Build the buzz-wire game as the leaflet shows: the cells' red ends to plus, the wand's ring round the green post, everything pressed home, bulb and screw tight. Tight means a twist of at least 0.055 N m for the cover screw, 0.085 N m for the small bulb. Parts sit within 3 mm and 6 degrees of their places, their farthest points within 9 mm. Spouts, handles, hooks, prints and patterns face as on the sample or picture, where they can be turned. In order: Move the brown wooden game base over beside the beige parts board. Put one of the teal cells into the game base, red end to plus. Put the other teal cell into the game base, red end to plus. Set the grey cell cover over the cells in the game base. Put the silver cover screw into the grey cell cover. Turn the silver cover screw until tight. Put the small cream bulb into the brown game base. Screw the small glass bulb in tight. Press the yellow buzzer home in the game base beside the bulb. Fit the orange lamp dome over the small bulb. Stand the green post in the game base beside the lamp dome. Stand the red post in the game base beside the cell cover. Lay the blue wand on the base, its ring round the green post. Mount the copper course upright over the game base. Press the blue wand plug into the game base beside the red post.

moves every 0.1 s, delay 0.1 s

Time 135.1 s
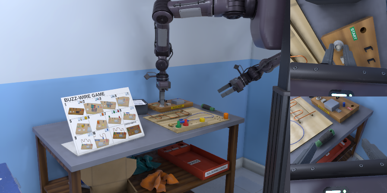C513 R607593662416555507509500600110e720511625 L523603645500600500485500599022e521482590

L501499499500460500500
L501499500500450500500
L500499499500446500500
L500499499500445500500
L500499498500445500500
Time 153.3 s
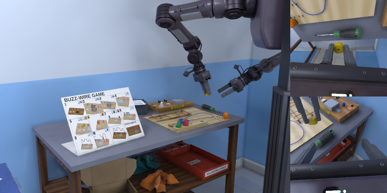C513 R607594662416555507509500600110e719511625 L589591649537593494469518593023e526487601

L525503523500496495500
L516502513501497497500
L509500506
hold
L500499499500500500500
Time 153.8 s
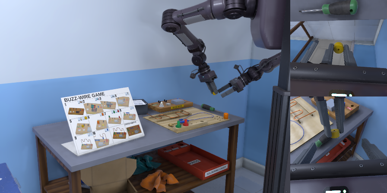C513 R607593662416555507509500600110e720511625 L600592661545589496465521591023e532492610

hold
L499499499500499500500
L494498499500492501500
L486497498500484503500
L477497497500476505500
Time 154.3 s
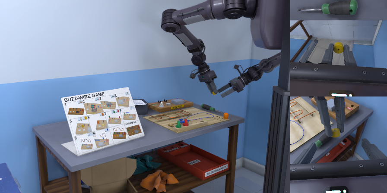C513 R607594662416554507509500600110e719511625 L599592661545590498460522589023e531492608

L471497498499469506500
L468497498498466506500
L467498497498466506500
L467499497497466506500
L467500495496466506500
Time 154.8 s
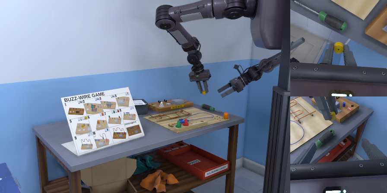C513 R607593662416555507509500600110e719511625 L583591660530594517417517553023e524488596

L467501494495466505500
L467502495495466504500
L467503495494466503500
L467503493494465502500
L468504493493465502500
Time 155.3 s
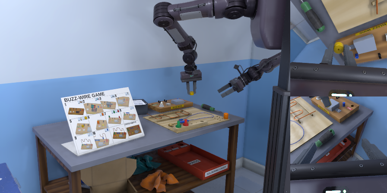C513 R607593662416555507509500600110e719511625 L564592658509597521401511489023e521486590

L468505493493466501500
L470506493493466500500
L470506493494465499500e502500506
L471507493494465498500
L472508493494466498500
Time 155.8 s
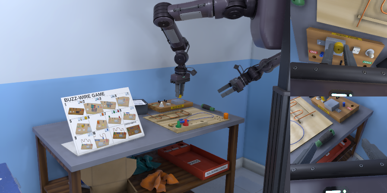C513 R607593662417555507509500600110e719511625 L546596654498600510429505430023e521486590

L475510493495470498500
L479509494496474497500
L485506496497480498500
L492503498498487499500
L497501499500494499500
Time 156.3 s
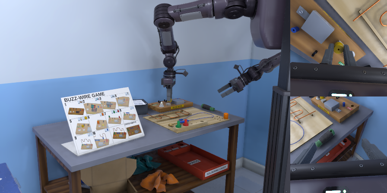C513 R607593662417555507509500600110e719511625 L533601652500600500475500403023e522487592

L500500499
hold
hold
L501500499
L501502499
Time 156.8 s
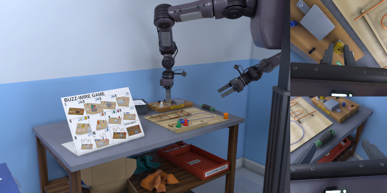C513 R607593662416555507509500600110e719511625 L533601652502600500480500402023e522488592

L501503499
L501504498
L500507498
L500510498
L500509498
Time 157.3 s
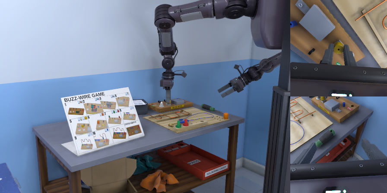C513 R607593662416554507509500600110e719511625 L533602652502600500481500402023e522488592

L500509498500501501500
hold
hold
L500506498
L499503498
L500502497
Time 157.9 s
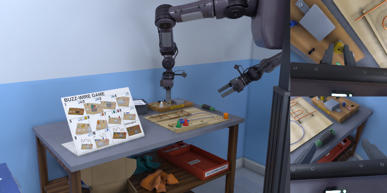C513 R607593662416554507509500600110e719511625 L533602652501600500481500402023e523489593

hold
L501502497
L502502498
L502502499
L502502500
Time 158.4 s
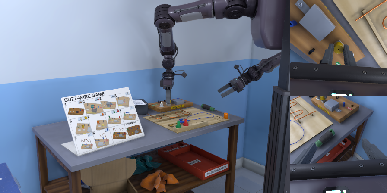C513 R607593662416555507509500600110e719511625 L533602652501600500481500402023e522488592

L501502500
L500502500
L499502500500501500500
L498502499
L499503499
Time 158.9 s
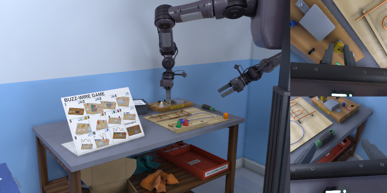C513 R607593662416554507509500600110e719511625 L533602652501600499481499402023e523489593

L500503498
L500506498
L500509498
hold
hold
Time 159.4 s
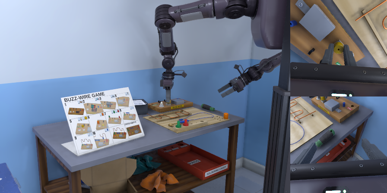C513 R607593662416554507509500600110e719511625 L533602652501600500481500402023e523489593

hold
L501506499
L501503500
L502502500
L503502499
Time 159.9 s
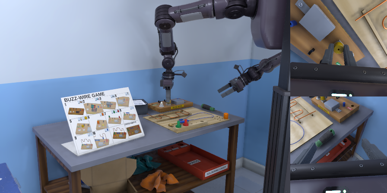C513 R607594662416555507509500600110e719511625 L533602652501600499481499402023e523489593

L503502498
L503502497
L501502496
L500502495
L499502496
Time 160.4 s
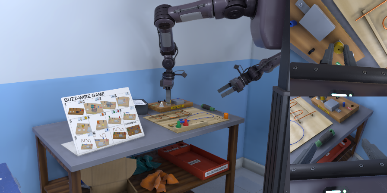C513 R607593662416554507509500600110e719511625 L533602652501600500481500402023e522488592

L498502497
L498502498
L498502500
L498502501
L500502502
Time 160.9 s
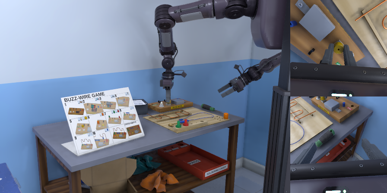C513 R607593662416554507509500600110e719511625 L533602652502600499481500402023e523488593

L501502501
L502502501
L503502499
L504502497
L502503497
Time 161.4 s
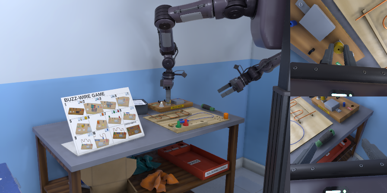C513 R607593662416555507509500600110e719511625 L533602652500600500481500402023e523489593

L501504497
L501506497
L500509498
hold
hold
